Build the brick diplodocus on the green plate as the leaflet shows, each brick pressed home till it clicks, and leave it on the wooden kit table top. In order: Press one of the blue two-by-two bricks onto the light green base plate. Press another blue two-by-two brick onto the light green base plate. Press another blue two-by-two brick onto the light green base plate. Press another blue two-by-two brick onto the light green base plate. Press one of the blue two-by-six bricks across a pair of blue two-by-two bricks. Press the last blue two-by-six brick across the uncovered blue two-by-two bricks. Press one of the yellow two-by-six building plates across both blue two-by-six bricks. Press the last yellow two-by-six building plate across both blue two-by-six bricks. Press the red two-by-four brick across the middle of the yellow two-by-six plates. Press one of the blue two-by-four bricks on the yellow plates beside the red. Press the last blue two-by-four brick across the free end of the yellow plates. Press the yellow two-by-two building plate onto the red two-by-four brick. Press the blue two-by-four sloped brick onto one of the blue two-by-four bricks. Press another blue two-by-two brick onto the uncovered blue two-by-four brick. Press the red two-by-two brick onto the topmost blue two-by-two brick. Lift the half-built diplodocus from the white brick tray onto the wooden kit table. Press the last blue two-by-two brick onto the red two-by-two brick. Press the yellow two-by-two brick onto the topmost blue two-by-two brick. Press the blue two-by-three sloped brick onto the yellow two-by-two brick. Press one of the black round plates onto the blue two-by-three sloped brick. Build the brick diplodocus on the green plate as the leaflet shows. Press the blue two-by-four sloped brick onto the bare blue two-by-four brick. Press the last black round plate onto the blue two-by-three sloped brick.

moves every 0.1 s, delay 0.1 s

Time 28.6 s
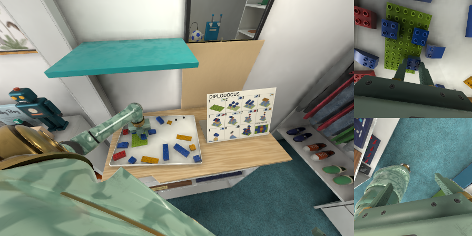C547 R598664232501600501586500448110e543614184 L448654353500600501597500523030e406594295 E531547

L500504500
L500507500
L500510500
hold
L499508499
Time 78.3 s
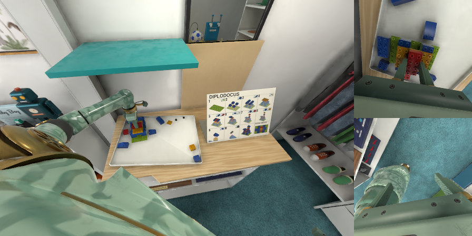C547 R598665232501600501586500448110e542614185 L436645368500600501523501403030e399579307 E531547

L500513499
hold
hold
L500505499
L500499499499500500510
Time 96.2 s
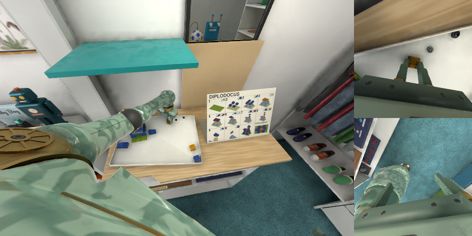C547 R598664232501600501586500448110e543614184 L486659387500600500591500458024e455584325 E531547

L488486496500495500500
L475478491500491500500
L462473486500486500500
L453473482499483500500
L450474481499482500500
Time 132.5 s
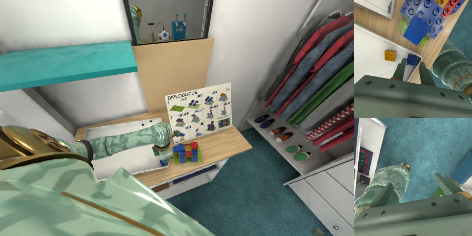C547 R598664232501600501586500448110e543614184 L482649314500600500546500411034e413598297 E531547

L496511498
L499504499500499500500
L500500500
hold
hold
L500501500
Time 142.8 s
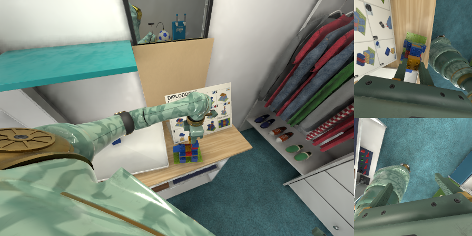C547 R597664232501600501586500448110e542614184 L520622327499600500510500401030e452586323 E531547

L503505500e501498501
L500504501e498499501
hold
L500501500
hold
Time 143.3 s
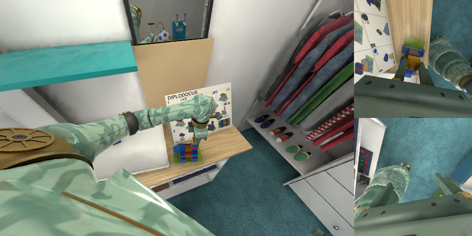C547 R598664232501600501586500448110e543614184 L523624328500600500508500400030e453586323 E531547

hold
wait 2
L499501499
L499502499
L500504500
L500507500
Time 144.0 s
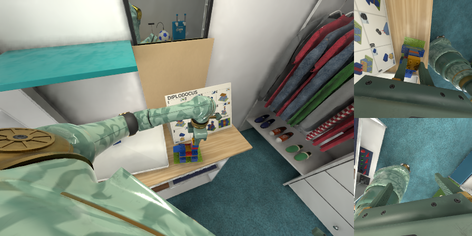C547 R598664232501600501586500448110e543614184 L522625327500600500508500400030e452586323 E531547

L500509500
L499509499
hold
hold
L499502499
L499499499500500501510
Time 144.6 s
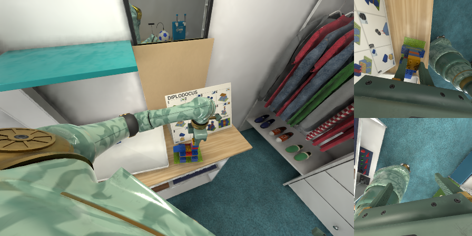C547 R598664232501600501586500448110e543614184 L523626328500600500508500400030e453587322 E531547

L499498500
L500498500
hold
L500497500
L497488501
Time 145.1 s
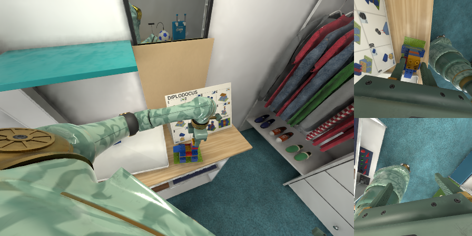C547 R598664232501600501586500448110e543614184 L523626327499600500508500400040e453587323 E531547

L492478502
L478476506500498499500e479484511
L463480511500497499500e465487508
L453491515499496500500e455492501
L450502517499495501500e452497494
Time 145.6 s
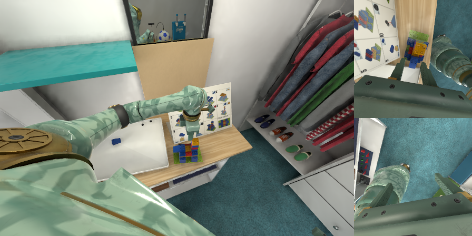C547 R598664232501600501586500448110e543614184 L509616332500600500512500401040e440580327 E531547

L449511518500495501500e452502487
L450515518500495500500e453503484
L450517518500495500500e456501482
L451517518500495501500e459499480
L451517517500495501500e462496480
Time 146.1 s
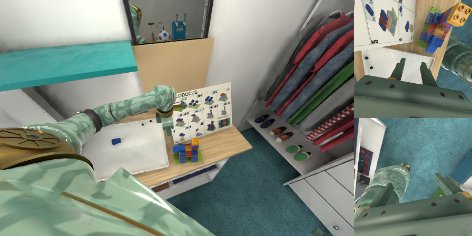C547 R598664232501600501586500448110e543614184 L486622340500600500520500402040e420580321 E531547

L451517516500496500500e463493479
L450518515500496500500e464491479
L450517514501495500500
L450517512501495501500
L450517511500495501500
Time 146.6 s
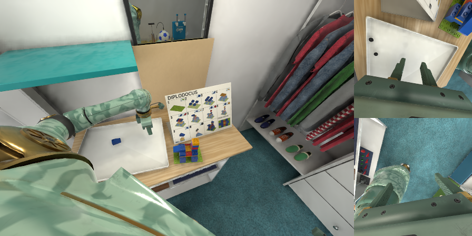C547 R598664232501600501586500448110e543614184 L457632348500600500529500404040e398575308 E531547

L449517508500495500500
L449517506500495500500e476480483
L448517504500496500500e479480484
L449517501500495500500e481480485
L449517498501495501500e483481485
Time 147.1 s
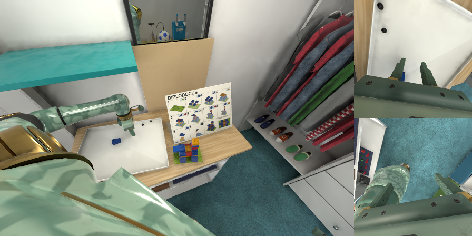C547 R598664232501600501586500448110e543614184 L433641351501600500536499407040e387566301 E531547

L449518495501495501500e485486482
L450518491500496501500e488497478
L453517489500496500500
L463515489500496500500
L475511492
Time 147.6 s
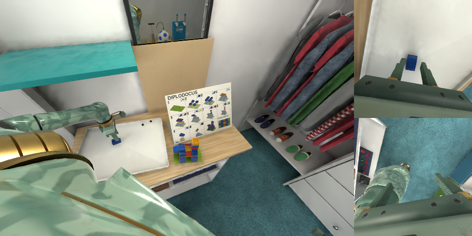C547 R598664232501600501586500448110e543614184 L407650347501600500544500410040e380563289 E531547

L488506495500499501500
L496502498
hold
L500500500
L500500500
L501503499
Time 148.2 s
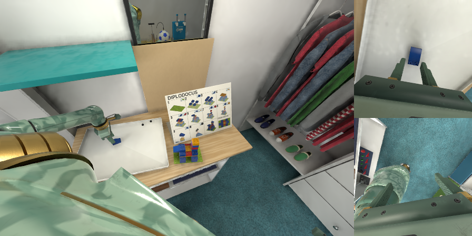C547 R598664232501600501586500448110e543614184 L403652346500600500545500411040e379564287 E531547

L503506498500499500500
L503509499
L501510499
L500508500
L500505500
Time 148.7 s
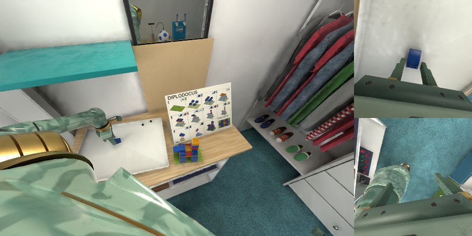C547 R598664232501600501586500448110e543614184 L404656346500600500545500411040e380566287 E531547

L500502500
hold
hold
L500500500500500500460
hold
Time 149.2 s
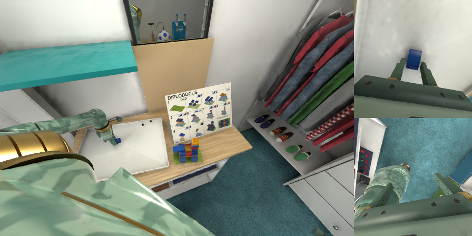C547 R598664232501600501586500448110e543614184 L404657346500600500545500411031e381566287 E531547

hold
hold
L502499500
L510493502500501500500
L522487504500502500500
L536482505500504500500
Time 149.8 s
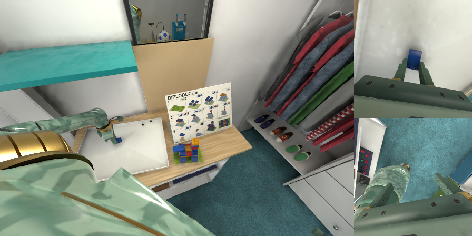C547 R598664232501600501586500448110e543614184 L408654347500600500544500410030e381565289 E531547

L546479506500505500500
L552479505499505500500e511501521
L554480502499505499500e514510518
L554480499500505499500e516516516
L554480496500505499500e518519515
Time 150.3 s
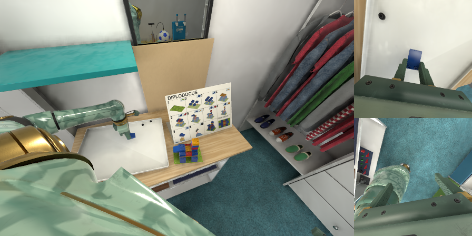C547 R598664232501600501586500448110e543614184 L434644348500600500536500407030e387567299 E531547

L554480495500505500500e522521516
L553481493500505500500e525521517
L553481491500505500500e528521517
L553481489500505499500e531520518
L552481487500505499500e533517519
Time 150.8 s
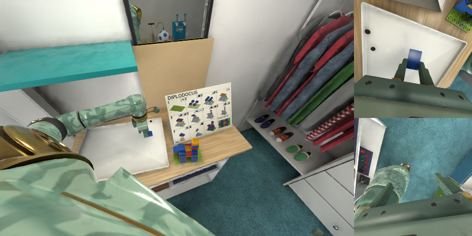C547 R598664232501600501586500448110e543614184 L462634345500600500528500404030e400578308 E531547

L552481486499505500500e536514521
L552481485499505500500e539511522
L552481485500505500500e541507522
L551481484500505499500e543504521
L551480484500505499500e545500521
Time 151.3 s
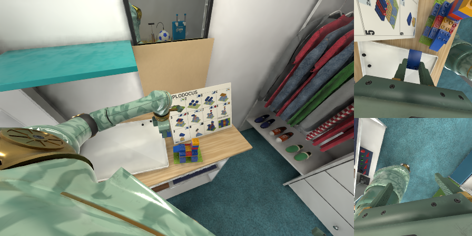C547 R598664232501600501586500448110e543614184 L489624337500600500519500402030e421583319 E531547

L551481483500505500500e548498519
L552483484500505500500
L552486484499505499500
L549490485499504499500
L538497488500503499500e538502500
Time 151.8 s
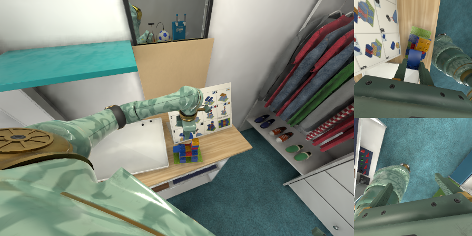C547 R598664232501600501586500448110e542614184 L513617330499600500511500401030e441581327 E531547

L525505492500502500500
L511508497
L503506499500501499500
L500504500
hold
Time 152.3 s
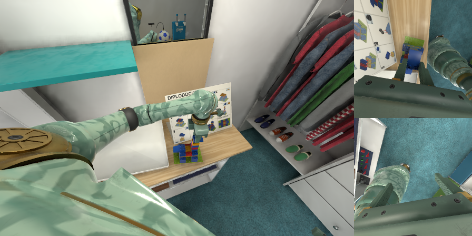C547 R598664232501600501586500448110e543614184 L522619327500600500508500400030e453583326 E531547

hold
hold
L499501500
L498501500
hold
L499500499
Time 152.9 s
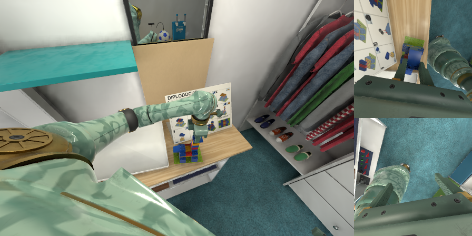C547 R598664232501600501586500448110e543614184 L522620327500600500508500400030e452583325 E531547

L500502499
L500504500
L500507500
L500510500
L499511500
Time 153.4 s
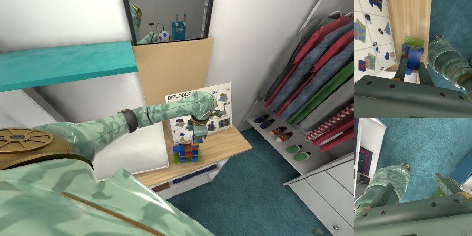C547 R598664232501600501586500448110e543614184 L522621328500600500508500400030e452584325 E531547

hold
hold
hold
L500504500
L500499500
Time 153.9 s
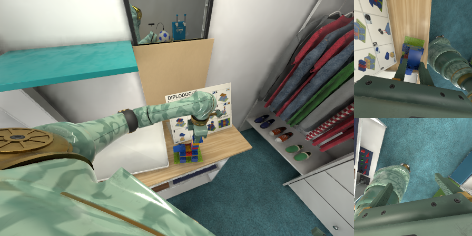C547 R598664232501600501586500448110e543614185 L522621328500600500508500400030e453584325 E531547

L500497500
L499496499
hold
hold
hold
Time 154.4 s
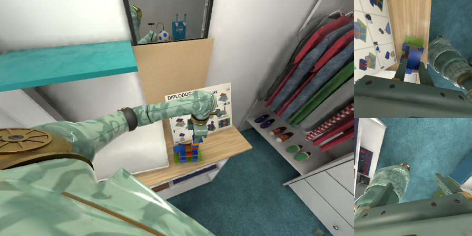C547 R598664232501600501586500448110e543614184 L522620327500600500508500400030e452583326 E531547

L501500500
L501501500500499500500
hold
L500502500
L500503500e501505497
L500504500e501506496
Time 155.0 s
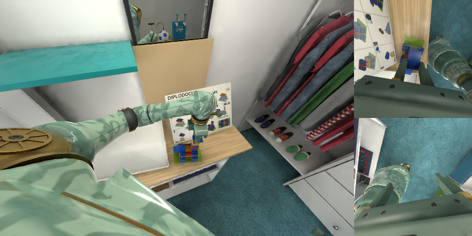C547 R598664232501600501586500448110e543614184 L522620327500600500509500400030e453584325 E531547

L499507500e500507495
L499510500
L499509500
hold
hold
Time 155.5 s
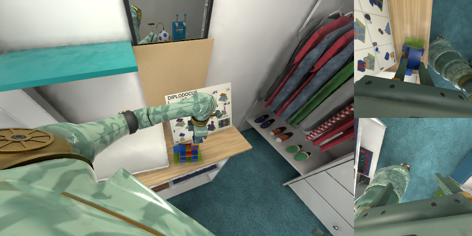C547 R598664232501600501586500448110e543614184 L522622328500600501509500400030e453585324 E531547

L499503500
L499499500499500501510
L499498500500500501509
L499498499500500500500
hold
L500497500
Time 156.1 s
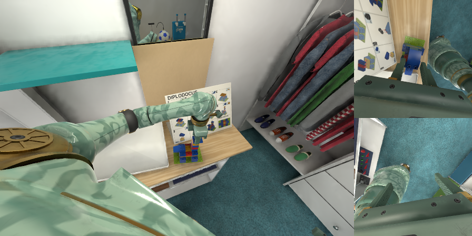C547 R598664232501600501586500448110e543614184 L522621327500600500509500400039e452584325 E531547

L497488502
L491478503
L476478508e478484511
L461485514e463489505
L451498517e453498497
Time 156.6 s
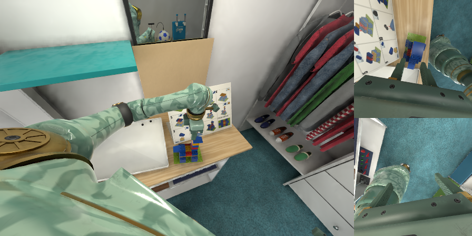C547 R597664232500600501586500448110e542614184 L515613330500600500509500400039e448579328 E531547

L448509517500500500485e451504489
L448518516e452509482
L450521516500499501500e454509478
L450523516e458507476
L451523517e460504476
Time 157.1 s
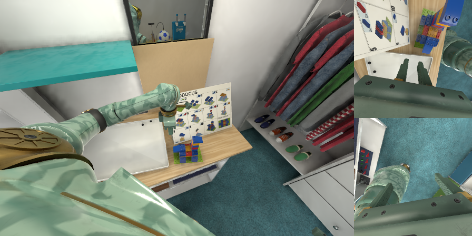C547 R598664232501600501586500448110e543614184 L489620338500600500510500400024e423581322 E531547

L451523519e464502477
L452522521e469500478
L454522524e474499480
L456522526e481499484
L459523529e488501488
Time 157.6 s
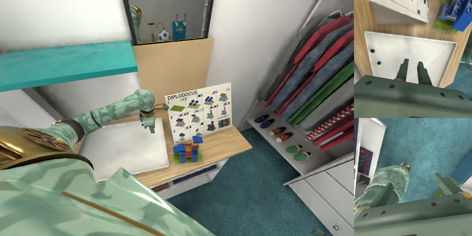C547 R598664232501600501586500448110e543614184 L462633351500600499510499400024e404582309 E531547

L461523533501499500500e495503492
L465523537e504506498
L469523540e513509504
L475522542
L480521541
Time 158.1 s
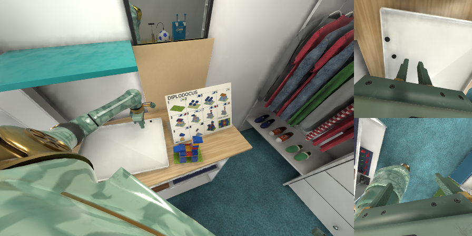C547 R598664232501600501586500448110e543614184 L444645370500600500510500401024e407585308 E531547

L487518534
L493514525
L498509513
L501504505
L502502501
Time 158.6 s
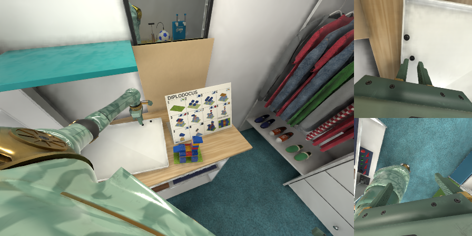C547 R598664232501600501586500448110e543614184 L439652381500600500510500401024e416586314 E531547

L502501500500500500500
hold
hold
hold
L500504500
L499509501
